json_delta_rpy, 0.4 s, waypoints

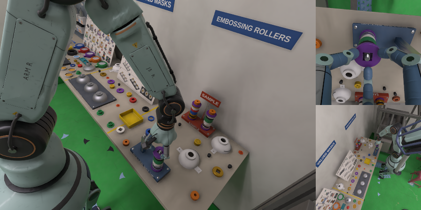R 314 -186 148, 1 0 -100, 43 90 0, 38, tips 0 -27 146, 24 13 146, -23 12 146. Base. Camera 24 -400 678, 57 51 -65, 73 -67 11

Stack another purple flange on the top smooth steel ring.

{"arm": {"position": {"x": 0.1, "y": -0.1, "z": 0.1}, "rotation": {"roll": -0.2, "pitch": 0.2, "yaw": 0.5}, "grip": 0.39, "thumb": {"thumb_x": 0.0, "thumb_y": -7.6, "thumb_z": 0.5}, "index": {"index_x": 6.5, "index_y": 4.5, "index_z": 0.5}, "middle": {"middle_x": -6.5, "middle_y": 5.0, "middle_z": 0.5}}, "base": {"forward": 0.4, "left": -0.3, "turn_left": 0.0}}
